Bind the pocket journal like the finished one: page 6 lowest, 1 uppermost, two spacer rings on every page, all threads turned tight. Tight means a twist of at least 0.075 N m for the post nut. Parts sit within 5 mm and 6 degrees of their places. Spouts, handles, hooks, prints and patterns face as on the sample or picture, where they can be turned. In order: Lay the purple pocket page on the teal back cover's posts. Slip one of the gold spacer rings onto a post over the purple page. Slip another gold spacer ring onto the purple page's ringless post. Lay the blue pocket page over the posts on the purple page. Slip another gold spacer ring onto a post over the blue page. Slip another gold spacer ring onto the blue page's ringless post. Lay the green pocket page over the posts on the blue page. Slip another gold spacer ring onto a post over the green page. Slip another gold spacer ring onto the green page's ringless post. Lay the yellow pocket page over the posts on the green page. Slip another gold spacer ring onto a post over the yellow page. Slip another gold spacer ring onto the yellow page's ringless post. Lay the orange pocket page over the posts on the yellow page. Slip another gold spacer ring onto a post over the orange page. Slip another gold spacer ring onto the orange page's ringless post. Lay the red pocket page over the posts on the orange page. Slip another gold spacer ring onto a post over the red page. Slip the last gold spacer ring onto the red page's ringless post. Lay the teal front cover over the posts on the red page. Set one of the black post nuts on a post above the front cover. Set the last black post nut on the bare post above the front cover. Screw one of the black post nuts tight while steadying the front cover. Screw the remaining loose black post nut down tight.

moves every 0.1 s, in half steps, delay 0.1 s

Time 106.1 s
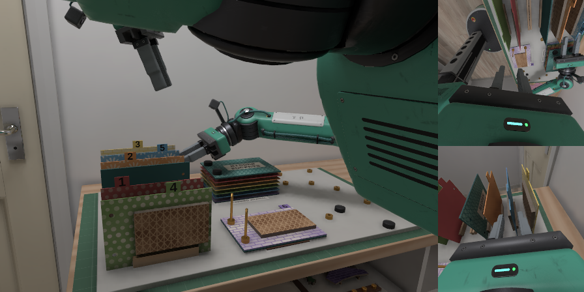C514 R465565446415542469465497594031e598537426 L470511388537593498506499600028e404469308

R462516483
R474512488
R486506493
R496502495
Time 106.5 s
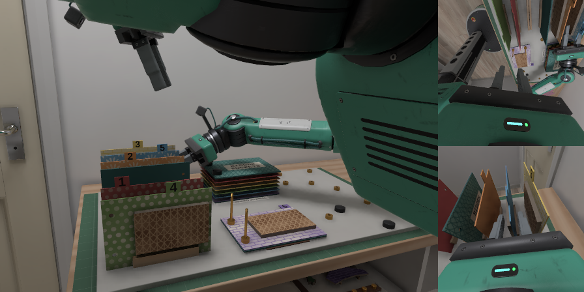C514 R459568444415542470465497594031e592538424 L470511388537593498506499600028e404468308

hold
R502498499
R502496499500500500477
hold
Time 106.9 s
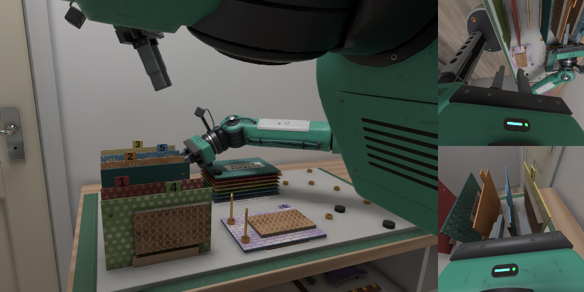C514 R458568444415542470465497594031e592538424 L471511388537593498506499600028e404468308

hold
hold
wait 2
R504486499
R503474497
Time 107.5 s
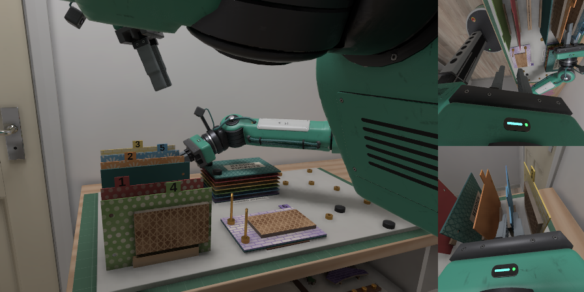C514 R458568444415542470465497594011e592537424 L470511388537593498506499600028e404468308

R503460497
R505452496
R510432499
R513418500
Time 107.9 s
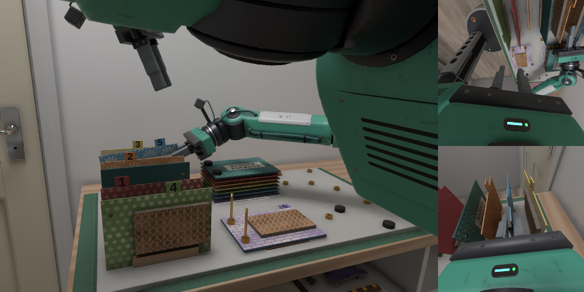C514 R459561444415542470465497594011e593535426 L470511388537593498506499600028e404468308

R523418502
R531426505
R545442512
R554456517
